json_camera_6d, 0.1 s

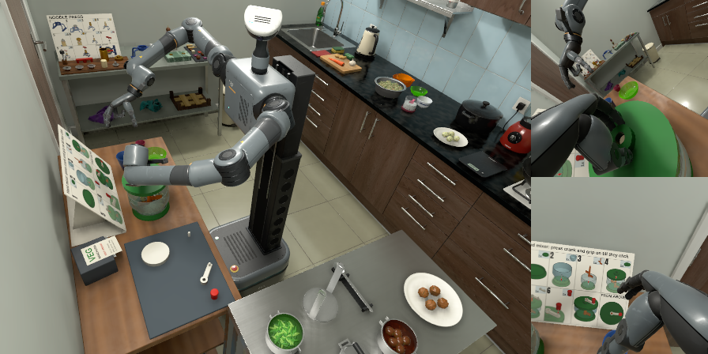R -610 -224 1414, -1 97 23, -97 5 -23, 90, tips 17 -7 124, 28 100 125, 6 100 125, -13 40 66. L -465 -8 1292, -13 70 70, 34 70 -63, 38, tips 16 -20 123, 26 -74 125, 6 -75 124, -14 -43 56. Base. Camera 1892, 12 -74 -66
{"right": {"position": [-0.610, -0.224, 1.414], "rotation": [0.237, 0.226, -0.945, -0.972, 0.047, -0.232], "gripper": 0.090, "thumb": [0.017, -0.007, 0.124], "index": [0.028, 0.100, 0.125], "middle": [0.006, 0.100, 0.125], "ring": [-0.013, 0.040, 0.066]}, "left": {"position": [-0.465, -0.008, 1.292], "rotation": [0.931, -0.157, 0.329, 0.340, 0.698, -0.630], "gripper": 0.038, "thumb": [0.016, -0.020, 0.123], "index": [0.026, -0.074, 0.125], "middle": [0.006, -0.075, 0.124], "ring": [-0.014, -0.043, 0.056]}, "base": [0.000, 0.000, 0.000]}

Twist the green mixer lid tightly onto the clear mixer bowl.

{"right": {"position": [-0.609, -0.224, 1.414], "rotation": [0.236, 0.226, -0.945, -0.972, 0.047, -0.232], "gripper": 0.090, "thumb": [0.017, -0.007, 0.124], "index": [0.028, 0.100, 0.125], "middle": [0.006, 0.100, 0.125], "ring": [-0.013, 0.040, 0.066]}, "left": {"position": [-0.465, -0.006, 1.295], "rotation": [0.931, -0.153, 0.331, 0.340, 0.692, -0.637], "gripper": 0.023, "thumb": [0.023, -0.070, 0.099], "index": [0.024, -0.046, 0.116], "middle": [0.006, -0.048, 0.113], "ring": [-0.013, -0.043, 0.056]}, "base": [0.000, 0.000, 0.000]}
